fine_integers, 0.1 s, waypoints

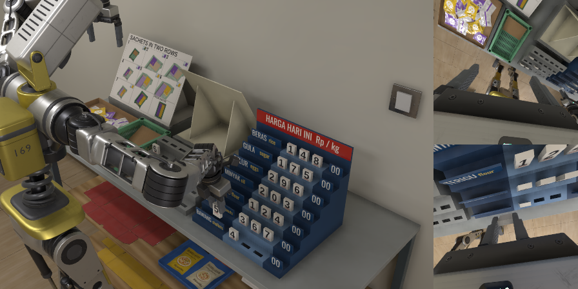R 337 -384 122, 21 1 -98, 1 -100 -1, 29. L 403 220 469, 0 0 -100, 30 -95 0, 110. Base. Camera -445 -1208 1043, 59 61 -53, 71 -70 -2
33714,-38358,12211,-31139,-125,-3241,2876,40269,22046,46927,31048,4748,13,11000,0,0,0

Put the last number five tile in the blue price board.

33311,-43720,11511,-31216,-278,-3346,1891,40294,22037,46966,31119,4524,-33,11000,-60,0,-2
